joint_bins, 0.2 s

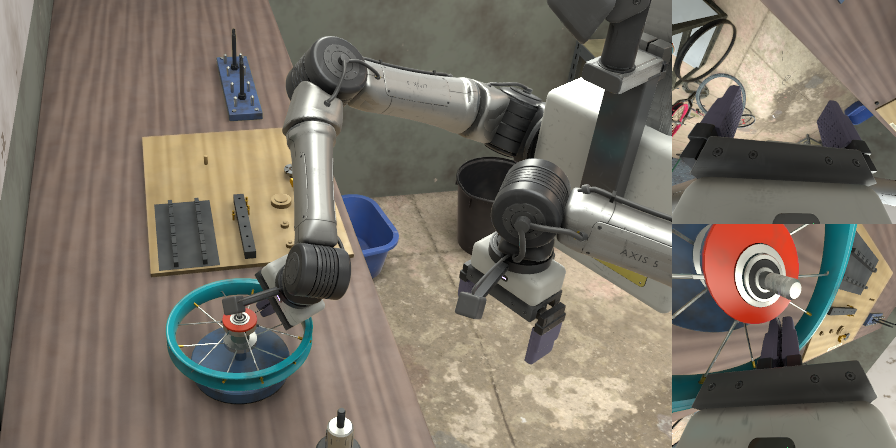R joints 115 23 -130 92 -85 94 58, 562 -239 935, -1 -62 -79, 3 -79 62, 2. L joints 122 32 -98 94 118 -97 62, 500 136 1140, 0 0 -100, 0 -100 0, 94. Torso joints 224. Base. Camera 1156 561 1830, -54 -60 -60, -77 64 5

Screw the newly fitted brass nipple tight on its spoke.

128 130 129 128 129 127 125 1 128 128 128 128 128 128 128 255 128 128 128 128
